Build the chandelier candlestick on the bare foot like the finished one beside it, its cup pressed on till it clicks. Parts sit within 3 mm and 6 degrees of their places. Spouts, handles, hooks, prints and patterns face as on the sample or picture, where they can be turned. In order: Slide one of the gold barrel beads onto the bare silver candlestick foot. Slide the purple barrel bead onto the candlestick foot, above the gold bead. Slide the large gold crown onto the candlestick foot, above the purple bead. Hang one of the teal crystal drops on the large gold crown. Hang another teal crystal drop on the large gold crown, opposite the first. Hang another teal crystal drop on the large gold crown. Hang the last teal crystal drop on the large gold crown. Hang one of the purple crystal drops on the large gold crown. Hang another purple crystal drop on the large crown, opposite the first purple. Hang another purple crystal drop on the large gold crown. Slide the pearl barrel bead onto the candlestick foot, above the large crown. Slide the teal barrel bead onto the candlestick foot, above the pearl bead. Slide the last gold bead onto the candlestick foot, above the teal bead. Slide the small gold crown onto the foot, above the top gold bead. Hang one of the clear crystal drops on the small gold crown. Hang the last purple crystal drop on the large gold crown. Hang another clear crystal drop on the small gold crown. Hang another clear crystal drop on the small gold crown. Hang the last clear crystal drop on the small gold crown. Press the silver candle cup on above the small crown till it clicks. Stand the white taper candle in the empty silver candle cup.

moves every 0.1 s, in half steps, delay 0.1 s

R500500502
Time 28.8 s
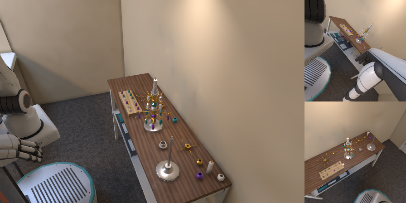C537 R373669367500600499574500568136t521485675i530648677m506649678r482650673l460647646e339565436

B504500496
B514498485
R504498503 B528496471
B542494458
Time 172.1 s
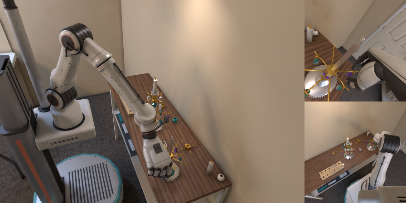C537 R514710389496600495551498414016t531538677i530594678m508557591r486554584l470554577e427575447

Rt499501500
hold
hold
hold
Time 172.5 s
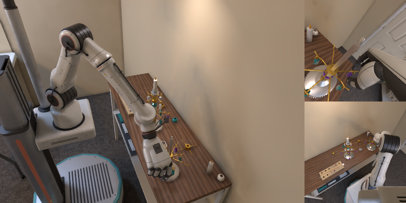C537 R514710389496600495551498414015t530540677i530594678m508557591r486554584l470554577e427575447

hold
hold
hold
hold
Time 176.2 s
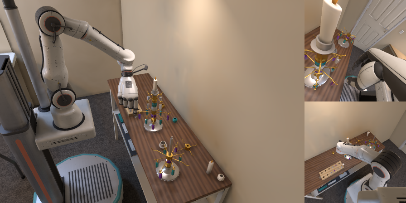C537 R476691486499600503515503401015t530540677i530594678m508557591r486554584l470554577e398566470

R498526621500518508500
R500528616500518508500
R501530612500518508500
R501532602499516506500
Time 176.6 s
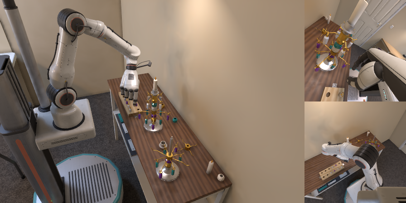C537 R476696512495600500501500400015t530540677i530594678m508557591r486554584l470554577e413572488

R501534592499514506500
R500536580499514506500
R502538567501512506500
R502540551503508505500
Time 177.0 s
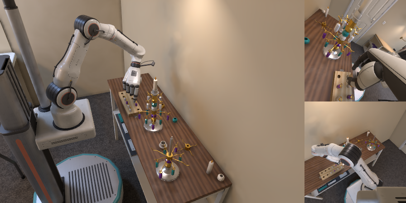C537 R476703532490599497489496401015t530540677i530594678m508557591r486554584l470554577e424583504

R500540531503504504500
R499540515502502502500
R499540506
R500538502
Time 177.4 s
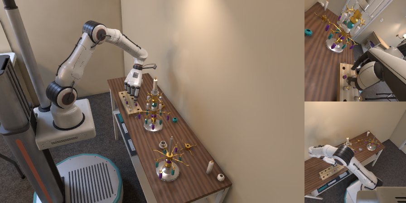C537 R476712540487599497485495401015t530540677i530594678m508557591r486554584l470554577e429591511

R500534498
R500528498
R498522498
R498514498
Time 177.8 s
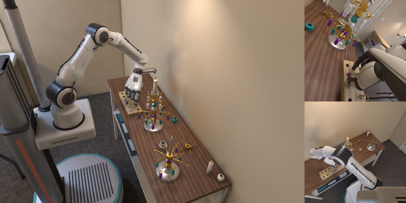C537 R476720541487599497485495401015t530540677i530594678m508557591r486554584l470554577e431594514

R500508498
R500502498
hold
hold
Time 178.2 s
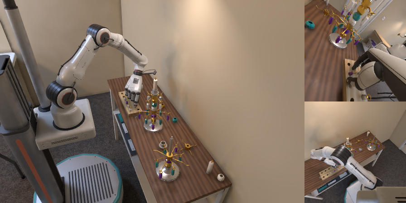C537 R476723541487599498485496401015t530540677i530594678m508557591r486554584l470554577e432595514

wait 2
R499498496
R501498494
hold
R499498496
hold
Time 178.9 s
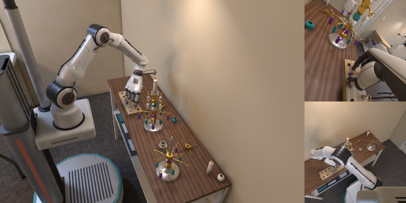C537 R476723540487599498485496401015t530540677i530594678m508557591r486554584l470554577e432595514

hold
Rt499511500i500491500
hold
Ri500490500
hold
Rt500501500
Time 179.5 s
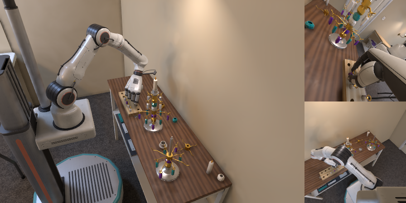C537 R476723540487599498485496401000t529550677i530585678m508557591r486554584l470554577e432595514

Rt500502499i500498499
Rt501503499i500498499
Rt501504499
Rt501504499i500497499
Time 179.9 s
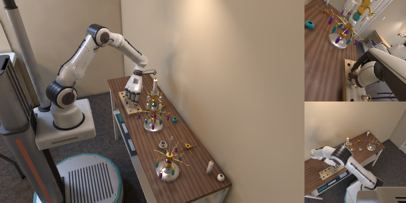C537 R476723540487599498485496401000t529550677i530583678m508557591r486554584l470554577e432595514

hold
Ri499496499
hold
hold
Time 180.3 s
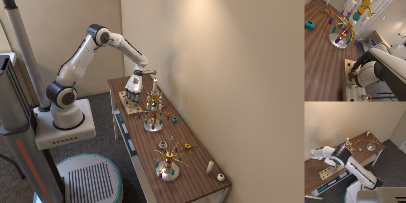C537 R476723540487599498485496401000t530551677i530583678m508557591r486554584l470554577e432595514

R500496498
R500492498
R500484498
R497476496
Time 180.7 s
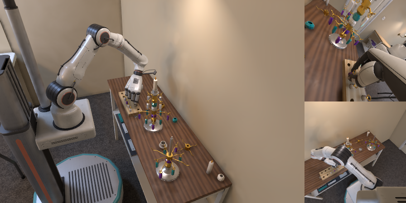C537 R476722540487599498485496401000t530551677i529583678m508557591r486554584l470554577e432595514

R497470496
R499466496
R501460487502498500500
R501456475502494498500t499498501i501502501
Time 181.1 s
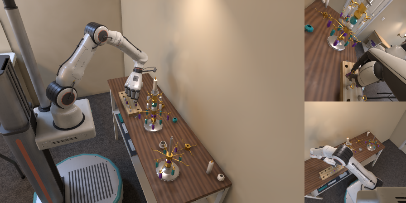C537 R476716540488599498485496401000t530552677i529581678m508557591r486554584l470554577e430592512

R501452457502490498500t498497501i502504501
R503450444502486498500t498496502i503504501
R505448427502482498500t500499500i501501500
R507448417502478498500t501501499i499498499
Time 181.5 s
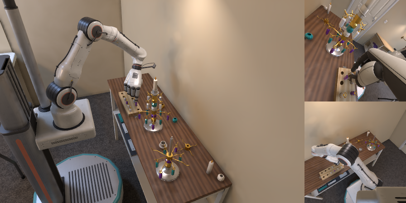C537 R477706532489599499492498400000t528549678i531584679m508557591r486554584l470554577e424583503

R509446404503476495500
R509446396503474495500
R510450388504472497500t500501500
R513454383502472498500
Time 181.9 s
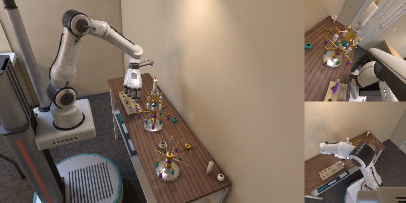C537 R479695512492600501510502401000t529550677i530583678m508557591r486554584l470554577e413571486

R516458380502472498500
R520462378504470497500
R522466371504468497500
R522470371502468498500
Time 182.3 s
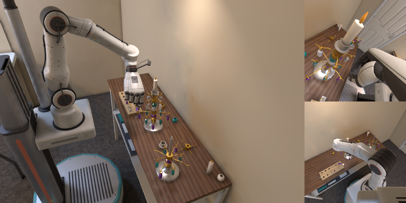C537 R483686487493600504532506405000t529551677i530583678m508557591r486554584l470554577e397565469

R525472372502468498500
R529476372502468500500
R531480371500468500500
R533482371498470498500
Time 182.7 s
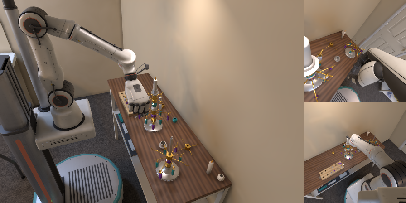C537 R488680459491599507554510417000t529551677i530583678m508557591r486554584l470554577e382565462

R536484376498470498500
R539488380498470498500
R543492383496470499500
R548494386496470499500
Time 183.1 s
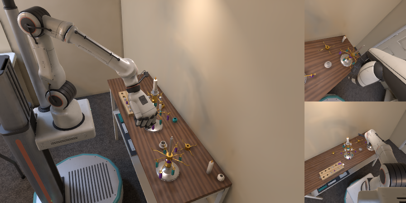C537 R495677433488599505572512432000t529551677i530583678m508557591r486554584l470554577e384565464

R554498395494470499500
R558504404493468497500
R565510417493466497500
R571516426491466498500
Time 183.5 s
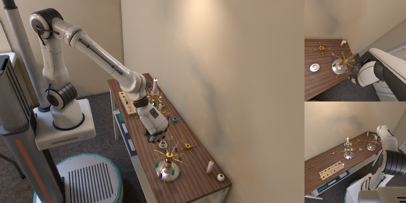C537 R507677410486599500586512451000t529551677i530583678m508557591r486554584l470554577e398566459

R577522437491462498500
R581526447493460497500
R582532454493458497500
R581538465493456495500
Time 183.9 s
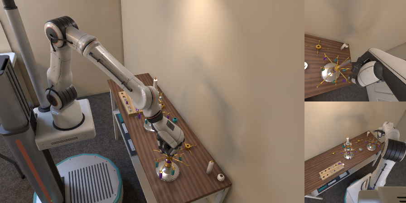C537 R523681396487599491597511477000t529551677i530583678m508557591r486554584l470554577e416570448

R577544476493454495500
R574550483495454495500
R568552492494454493500
R557552500496456493500
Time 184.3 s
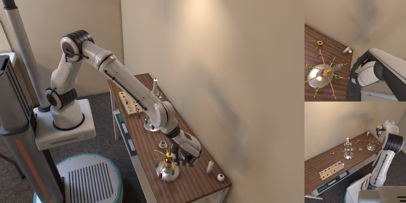C537 R540691389491598483599511510000t529551677i530583678m508557591r486554584l470554577e432580438

R547550511499460494500
R538546517499464494500
R525536523499470494500
R516526527501476496500
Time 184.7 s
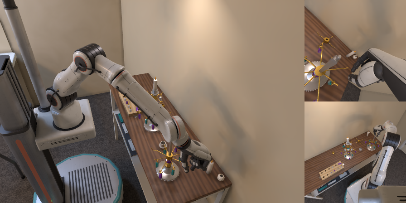C537 R551701390499598479592509539000t529551677i530583678m508557591r486554584l470554577e442590432

R509516523501484496500
R504508511500492498500
hold
R498500502
